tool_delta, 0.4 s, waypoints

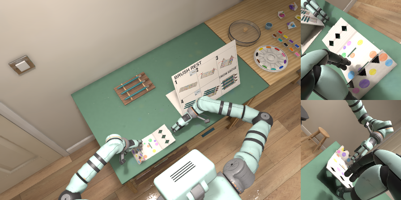R 99 1230 440, -38 90 -23, -76 -44 -47, 22, tips 13 22 105, 18 57 105, 3 57 105. L -137 1234 333, -14 99 -9, -84 -17 -52, 81, tips 12 10 103, 18 -89 104, 3 -90 105. Base. Camera 1285, -3 89 45, 100 4 0

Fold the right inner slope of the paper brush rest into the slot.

R500499502500500500500t500500500i500500500m500499500 L500499504500500500500t500500500i500500500m500500499
